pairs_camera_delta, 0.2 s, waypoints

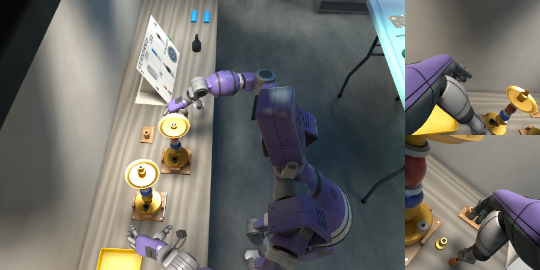R -120 -71 1740, -2 62 78, -100 3 -5, 59, tips 15 10 125, 24 84 126, 6 84 125, -10 40 66. L -164 295 1168, -3 -24 97, 100 -2 3, 96, tips 15 12 123, 21 -106 124, 4 -106 125, -13 -107 122. Base. Camera 1522, 2 -59 -81

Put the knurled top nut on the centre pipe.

R: position x=+2 y=+42 z=+39 rotation rx=+1.0 ry=+4.4 rz=+6.0 grip=-1 thumb thumb_x=+0 thumb_y=+0 thumb_z=+0 index index_x=+0 index_y=+0 index_z=+0 middle middle_x=+0 middle_y=+0 middle_z=+0 ring ring_x=+0 ring_y=+0 ring_z=+0 | L: position x=+0 y=+0 z=+0
